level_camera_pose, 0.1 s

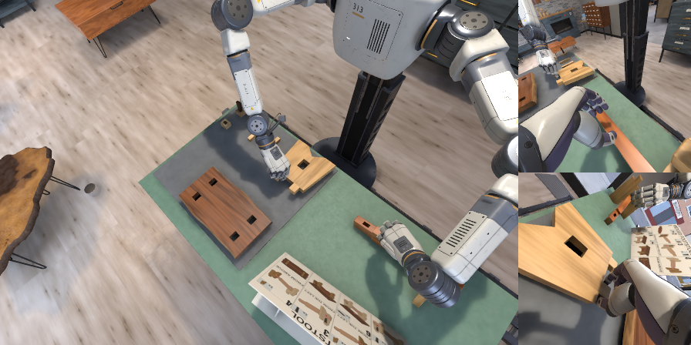R -19 890 452, -16 97 -17, 70 -1 -71, 9, tips 15 31 124, 15 66 125, 7 44 64, -10 41 57, -22 41 52. L 336 806 187, 35 92 19, 45 1 -89, 45, tips 15 -17 124, 21 -77 125, 4 -77 125, -13 -77 122, -28 -79 110. Base. Camera 946, -9 88 46, 100 10 0
R495722363484597483570499429009t500500500i500500500m500500500r500500500l500500500 L584701297535592519545501411045t500500500i500500500m500500500r500500500l500500500 B500500500

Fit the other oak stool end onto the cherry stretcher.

R495715362488599488570500428000t505539480i508461480m500501499 L583702298528593523563501422045m500499500r500501500
